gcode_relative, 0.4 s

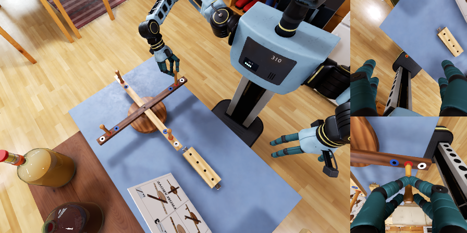R 300 -330 185, -2 50 -86, -100 -4 0, 0, tips 19 -4 131, 19 6 131, -19 15 131, -19 -16 131. L 361 257 341, 0 0 -100, 60 -80 0, 112, tips 19 66 131, 19 -66 131, -19 -66 131, -19 66 131. Base. Camera 698 104 910, -28 -32 -90, -67 74 -5

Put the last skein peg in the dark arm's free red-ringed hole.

T1 G91 G1 X0.9 Y-0.3 Z-8.3
